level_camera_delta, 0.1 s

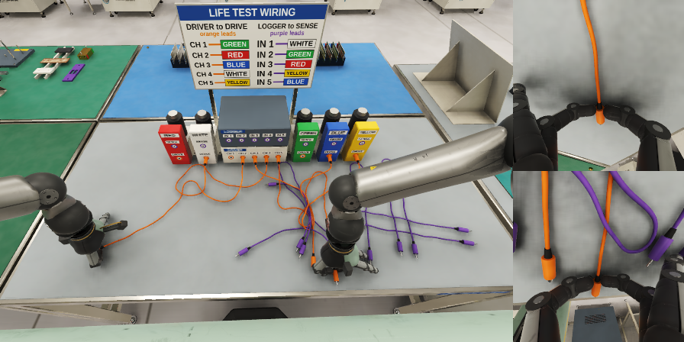R 224 696 164, 14 97 -19, 98 -11 16, 8, tips 0 -16 128, 23 98 133, 0 10 130, -23 102 130. L -470 696 229, -23 97 2, 34 10 -94, 8, tips 0 15 128, 23 -101 131, 0 -11 130, -23 -99 132. Base. Head -2 53. Camera 697, 0 80 60, 100 0 0

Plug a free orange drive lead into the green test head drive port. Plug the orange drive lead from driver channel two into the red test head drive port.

R500501500500500500492t500505497i500496503m500490494r500494505 L500500500500500500492t500494497i500506505m500510494r500506505 B500500500
